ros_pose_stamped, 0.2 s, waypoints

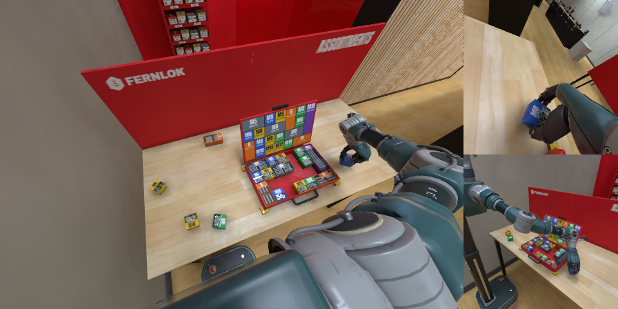R 318 -716 77, 1 1 -100, -65 -76 -1, 48, tips 15 15 125, 24 78 125, 6 78 125, -9 40 58, -21 40 53. Base. Head -20 55. Camera 121 -33 712, 54 -19 -82, -34 -94 0
pose: {position: {x: 0.3184, y: -0.7164, z: 0.0769}, orientation: {x: -0.939, y: 0.345, z: -0.002, w: 0.006}}
gripper: {position: 0.0481}
thumb: {thumb_x: 0.0151, thumb_y: 0.0146, thumb_z: 0.1246}
index: {index_x: 0.0236, index_y: 0.0776, index_z: 0.1255}
middle: {middle_x: 0.0065, middle_y: 0.0778, middle_z: 0.1255}
ring: {ring_x: -0.0095, ring_y: 0.0404, ring_z: 0.0581}
little: {little_x: -0.0213, little_y: 0.0403, little_z: 0.0529}
base: {forward: 0.0000, left: 0.0000, turn_left: 0.000}
head: {pan: -0.348, tilt: 0.961}

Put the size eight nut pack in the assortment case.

pose: {position: {x: 0.3200, y: -0.6683, z: 0.1051}, orientation: {x: -0.955, y: 0.295, z: -0.005, w: 0.029}}
gripper: {position: 0.0336}
thumb: {thumb_x: 0.0162, thumb_y: 0.0337, thumb_z: 0.1215}
index: {index_x: 0.0227, index_y: 0.0677, index_z: 0.1246}
middle: {middle_x: 0.0061, middle_y: 0.0680, middle_z: 0.1233}
ring: {ring_x: -0.0095, ring_y: 0.0411, ring_z: 0.0565}
little: {little_x: -0.0211, little_y: 0.0408, little_z: 0.0521}
base: {forward: -0.0003, left: 0.0000, turn_left: -0.001}
head: {pan: -0.342, tilt: 0.961}
